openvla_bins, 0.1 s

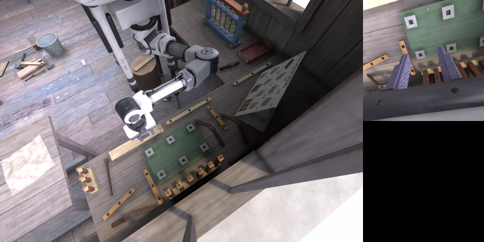R -151 62 721, 6 43 90, 85 -49 18, 44. Base. Camera 956, -6 -43 -90

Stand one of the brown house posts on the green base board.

144 137 125 128 128 128 103 128 128 128
